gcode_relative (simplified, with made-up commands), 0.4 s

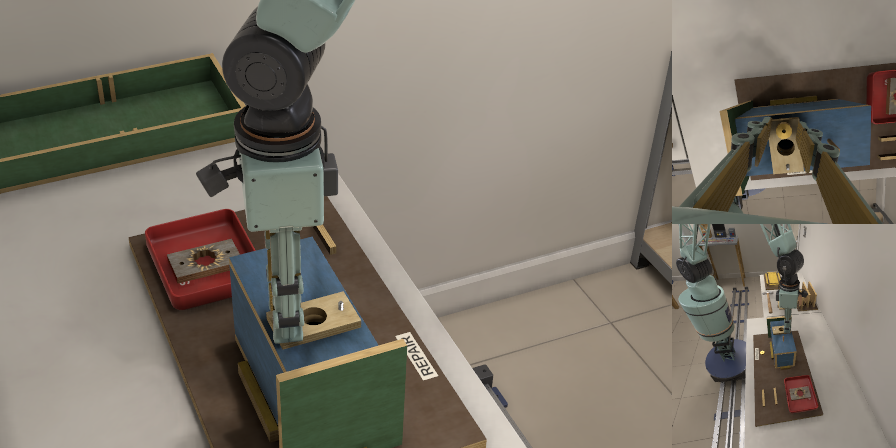R 537 -376 204, 0 0 -100, -23 -97 0, 44. Camera 834 547 1094, -29 -73 -62, -93 37 0

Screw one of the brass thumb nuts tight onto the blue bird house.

G91 G1 X-4.9 Y-0.9 Z30.8 A0.0 B0.0 C10.8 S44.3
